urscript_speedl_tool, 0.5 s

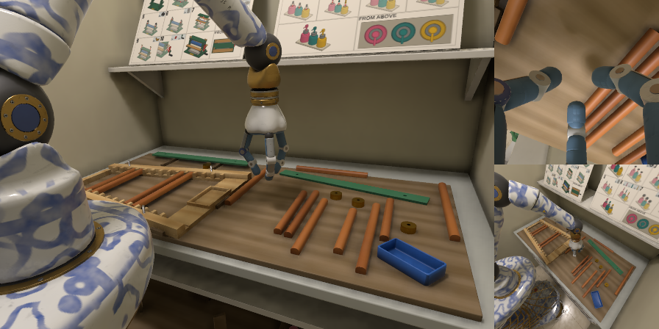R 31 248 677, 0 100 0, 92 1 -38, 31, tips 0 -23 147, 21 12 146, -21 12 147. Base. Camera 1147, -2 32 95, 100 5 0

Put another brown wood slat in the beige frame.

speedl(in_tool([0.015, 0.302, 0.028, -0.02, -0.01, 1.29]), a=5)
rq_move(199)
set_thumb([0.000, 0.000, 0.000])
set_index([0.000, 0.000, 0.000])
set_middle([0.000, 0.000, 0.000])
set_base([0.000, 0.000, 0.000])
